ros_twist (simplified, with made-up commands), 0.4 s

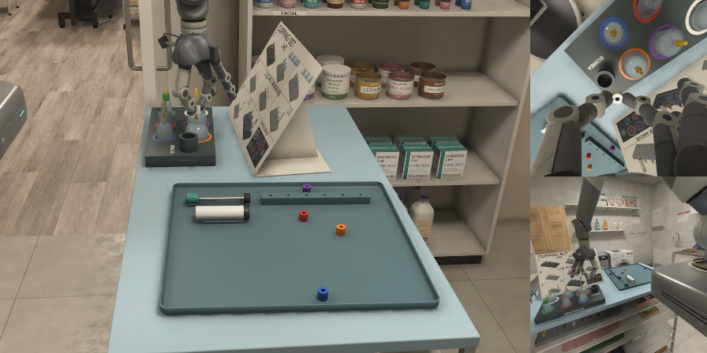R 506 339 142, 2 1 -100, 62 79 2, 12, tips 0 -21 175, 30 99 175, 0 15 177, -30 103 173. Base. Camera 546 -1118 703, 8 88 -46, 100 -7 3

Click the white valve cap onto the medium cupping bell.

twist: {linear: {x: -0.008, y: 0.242, z: 0.033}, angular: {x: 0.01, y: 0.00, z: 0.01}}
gripper: {position: 0.000}
thumb: {thumb_x: 0.000, thumb_y: 0.000, thumb_z: 0.000}
index: {index_x: 0.000, index_y: 0.000, index_z: 0.000}
middle: {middle_x: 0.000, middle_y: 0.000, middle_z: 0.000}
ring: {ring_x: 0.000, ring_y: 0.000, ring_z: 0.000}
cmd_vel: {linear: {x: 0.000, y: 0.000}, angular: {z: 0.000}}
